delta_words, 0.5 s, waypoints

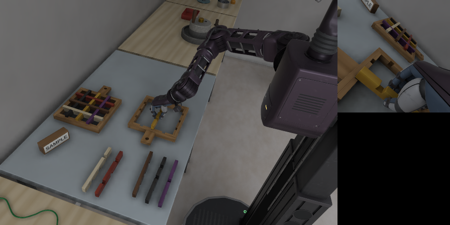R 34 762 815, -1 100 1, -94 -1 34, 7, tips 12 29 105, 20 48 106, 5 48 105, -9 34 50, -16 31 48. Base. Camera 1653, 7 67 74, 99 -10 0

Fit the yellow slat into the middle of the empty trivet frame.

R down 4 away 2 tipaway 0 close 7t502518493i498491496m499492496r500500499l501500500 B500500500
